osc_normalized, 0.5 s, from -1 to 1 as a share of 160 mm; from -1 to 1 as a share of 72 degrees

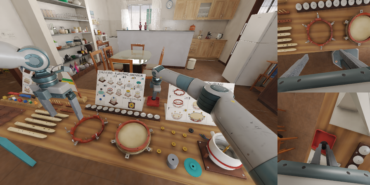R 839 -9 89, 29 4 -96, -95 -15 -29, 17. L 419 398 236, 0 0 -100, 0 -100 0, 128. Base. Camera 143 16 581, 82 12 -55, 15 -99 0

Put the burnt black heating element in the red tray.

[0.024, 0.007, -0.235, 0.000, 0.000, 0.000, 0.99, 0.000, 0.000, 0.000, 0.000, 0.000, 0.000, -1.00, 0.000, 0.000, 0.000]
